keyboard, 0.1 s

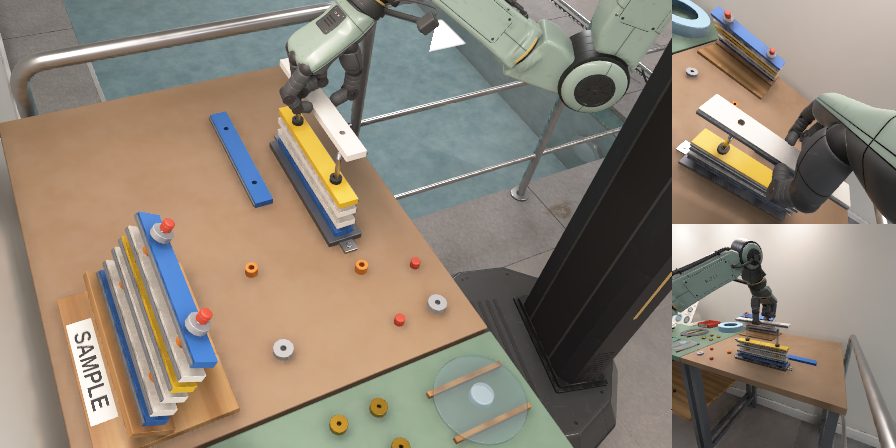R 32 632 789, 0 100 0, -90 0 -44, 17, tips 22 31 129, 23 80 130, 8 54 76, -14 51 67. Base. Camera 812, 7 75 66, 100 -9 0

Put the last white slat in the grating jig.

> f3 x15
